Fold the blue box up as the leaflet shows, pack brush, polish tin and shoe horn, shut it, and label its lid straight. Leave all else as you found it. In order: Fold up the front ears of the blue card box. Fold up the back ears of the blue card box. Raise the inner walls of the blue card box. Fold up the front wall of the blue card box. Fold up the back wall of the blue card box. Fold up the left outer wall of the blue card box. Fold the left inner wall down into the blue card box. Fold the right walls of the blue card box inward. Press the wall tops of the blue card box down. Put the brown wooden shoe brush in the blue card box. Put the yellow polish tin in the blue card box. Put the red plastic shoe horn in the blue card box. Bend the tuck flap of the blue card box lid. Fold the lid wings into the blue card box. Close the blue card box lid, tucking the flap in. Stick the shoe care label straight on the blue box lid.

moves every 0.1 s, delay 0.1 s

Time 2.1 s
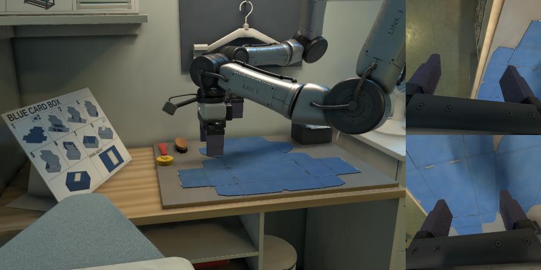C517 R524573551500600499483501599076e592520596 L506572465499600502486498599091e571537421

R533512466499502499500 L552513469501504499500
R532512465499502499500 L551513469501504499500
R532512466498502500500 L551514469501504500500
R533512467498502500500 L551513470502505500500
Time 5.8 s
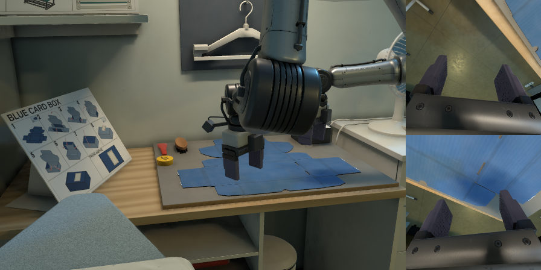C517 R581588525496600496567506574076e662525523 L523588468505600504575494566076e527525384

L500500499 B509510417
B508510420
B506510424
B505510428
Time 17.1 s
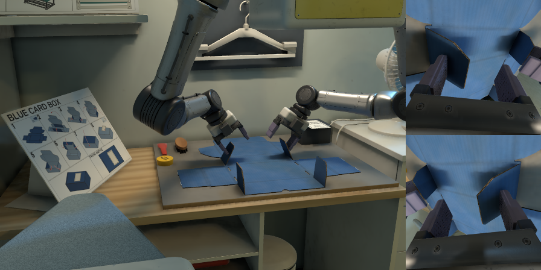C517 R562601566444582493581557515076e647554512 L527601559555583514581444515076e472550476

R490518499 L509518501
R494515498 L505515500500501500500
R498510499500500500500 L503510499
R500500499 L501500499
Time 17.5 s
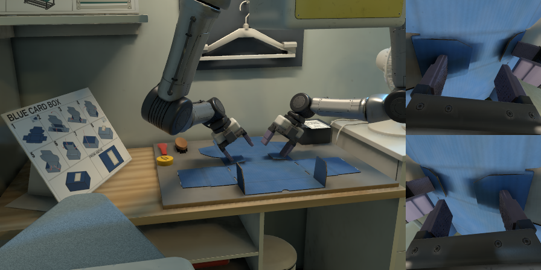C517 R558607565444582490581557515076e642555514 L530607560556582510580443515075e477551480

R502492499 L498492499500500500500
R509480501501500497500 L491480498499500503500
R519470501501499492500 L482470496499500508500
R534465499502497486500 L468465489499503514500
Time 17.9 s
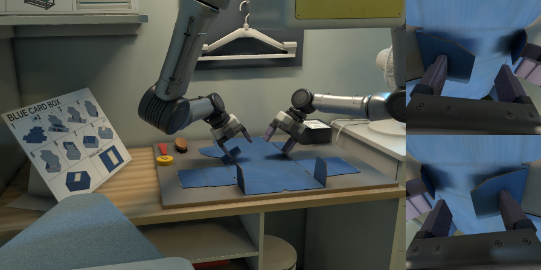C517 R561602565447584490583554516076e644555515 L528602559553584510582446516076e475551480

R548466494503495481500 L456466479498505519500
R558475485504496480500 L449475467497504520500
R562487476504498482500 L448487458497502519500
R564501470503500483500 L449500452497501517500
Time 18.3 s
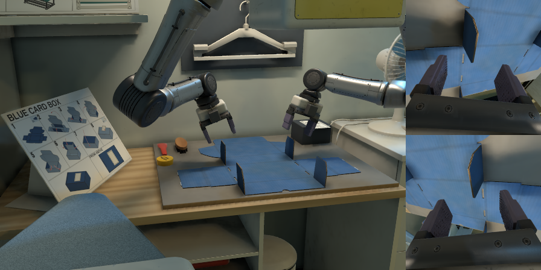C517 R581590562470595493592531522076e658550517 L510590549531595505594469513076e461544475

R562511468503500485500 L452511451498500515500
R556521470502500487500 L456521454498500513500
R549528473502500489500 L462528458498500510500
R534531480501500493500 L474531471499500507500
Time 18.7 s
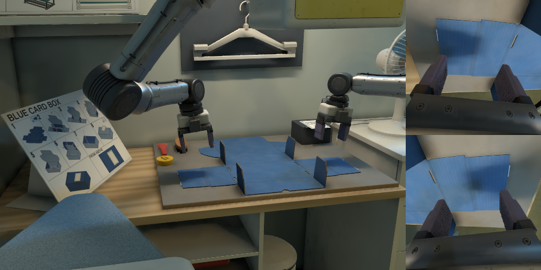C517 R605596550489599497597511523076e676540507 L492595529511599501599489513076e449536460

R519528488 L485529483
R508518496500500499500 L495518494
hold
R500501500
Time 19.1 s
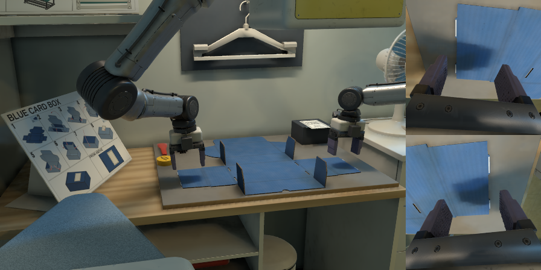C517 R613605546494600498597507523076e681537502 L486605522506600501599494513076e447533453

hold
L500500500
hold
R499506499500500500514 L500506500500500500514
R497516498 L501516500
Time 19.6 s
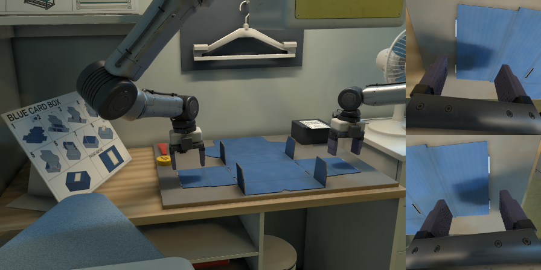C517 R613605546494600498597506523076e681537502 L486605522506600501599494513076e448534453

R496521497 L503522499
R495520498 L504520500
R495516499 L505515501
R494511500 L505511501
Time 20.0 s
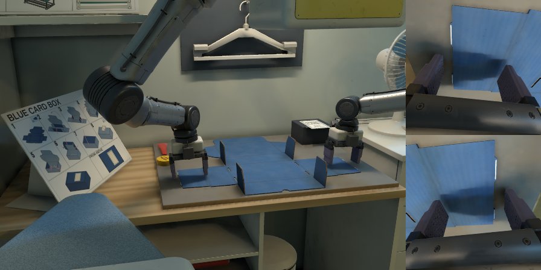C517 R611613545494600498597506523090e677539501 L488613522506600501599494513090e451536454

R493506499 L507506501
R491503499 L508503501
R489502498 L510502501
R492501498 L508500501
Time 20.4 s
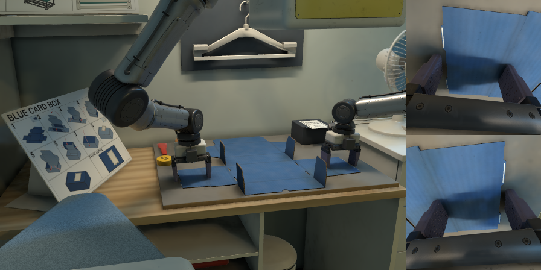C517 R609615545496600499597504523091e674541501 L490615523505600501599495514091e453538454

R495498499501500502500 L505498501502500499500
R496494499504500503500 L503494500504500499500
R495488499509500504500 L504488500509500500500
R494483498514500504500 L506483500515500500500
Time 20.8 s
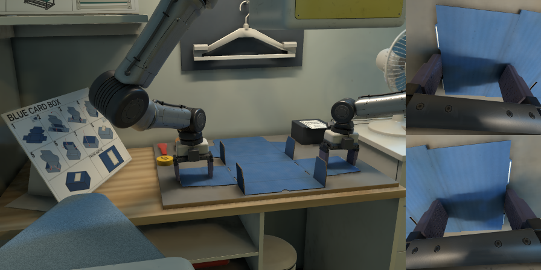C517 R608614545494600503597505523091e674542500 L491613523504600504599495514091e453539454

R491478498516501504500 L510478501517499500500
R487474498515503505500 L513474502515497500500
R482469499510504505500 L518469505511496499500
R477464498504503505500 L523464505506497497500e502500497
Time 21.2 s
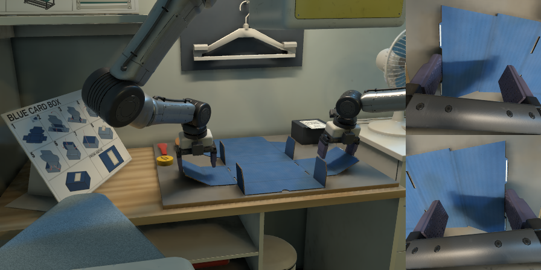C517 R605604545490597524598505521091e676539492 L494604524501597525599495516091e452536446

R472460496499502506500 L529461506501498493500e501502506
R466459495494500510500 L533459506498500489500
R462462494491499514500 L538462506496501485500
R459467494489498515500 L542467506494502482500
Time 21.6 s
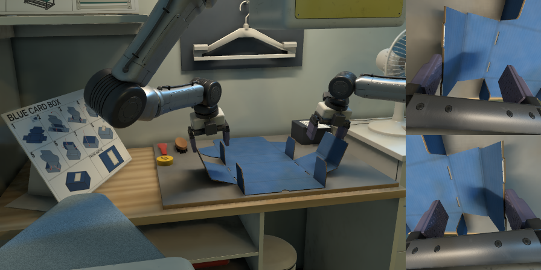C517 R593588543480596520597516518090e673541490 L505588526510596526597485518090e453537447

R456475493488497516500 L545475507493503481500
R453483492488496516500 L546483507494504481500
R455492492488496512500 L545492507493504485500
R459499493489496506500 L541500506491504491500
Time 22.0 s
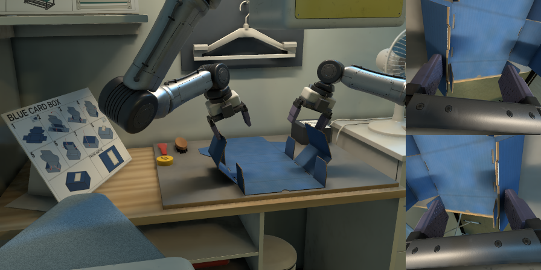C517 R575579539460592503591539517090e663547494 L523579529536592517591461517090e458542454

R471502496492497502500 L530502505492504496500
R488501499496498500500 L512501502
R512496501499499496500 L488496498498500503500
R535489505501500490500 L464489494498500510500
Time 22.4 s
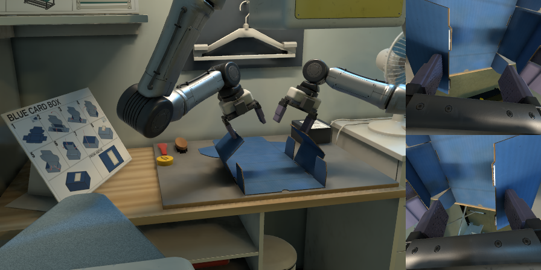C517 R566579538459591492589542517090e653552498 L533579531541591508589458516090e466547462

R545485504503496486500 L458486493499504514500
R539486498505489487500 L470487495500511514500
R527491488505479490500 L491493498502521511500
R516497480505469493500 L511501502503531508500
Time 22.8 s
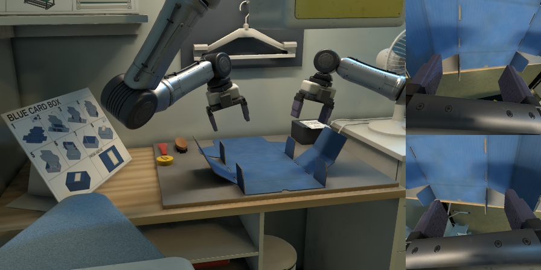C517 R582573538476597494593525528090e662549502 L519574528524597503597475508090e457542464

R508500474506463495500 L524507504504537506500
R505502473506461496500 L528508505504540506500
R503505472505460496500 L528510504504540506500
R501511474505460496500 L528513504504539506500
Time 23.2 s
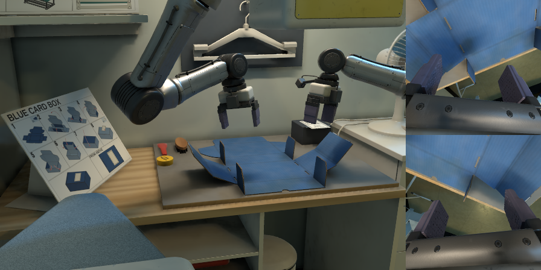C517 R586574528486599493567514573090e669545510 L528576530515599498588486456090e459543477

R499518475505461496500 L529517504504539505500
R498525476505461496500 L530522505504539505500
R496530477505462496500 L529526505504538505500
R496533479505464496500 L528528505503536505500
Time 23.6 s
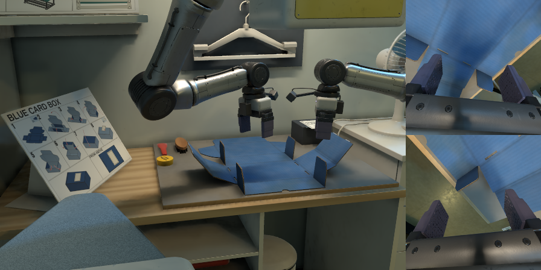C517 R586582517496600496517505598090e669544516 L541584532505600498552495414090e466544491

R496535483504472497500 L522533504503528504500
R498538490502483499500 L513541503502517502500
R499540497501492500500 L505546500501508501500
R500539500 L501547499
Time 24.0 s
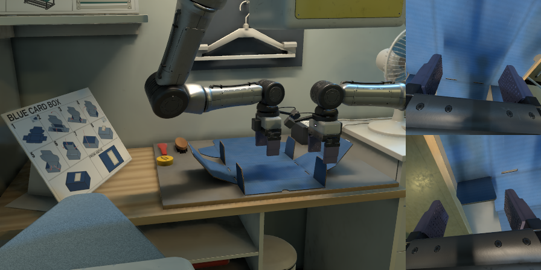C517 R585597512500600500482500598090e666545518 L548600534500600500519500402090e474545500

R499530501 L501541499
R500518500 L500531500
R500507500 L500521500
L500514500
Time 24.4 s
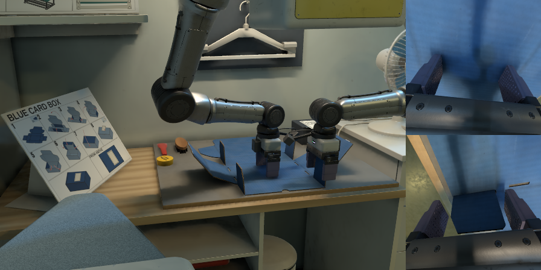C517 R584608512500600500481500598090e664546518 L548615534500600500518500402090e479547497

L500513500
hold
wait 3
R502499501
R503498501
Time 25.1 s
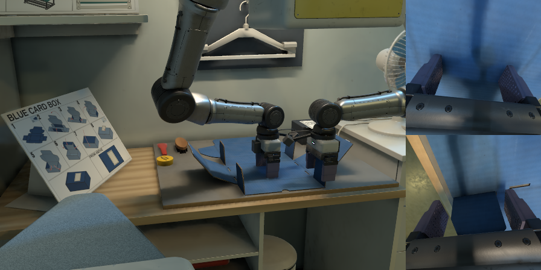C517 R584608512499600500482500598090e664546518 L548615534500600500518500402090e479547497

hold
hold
hold
R501499504499500499500
R500498509
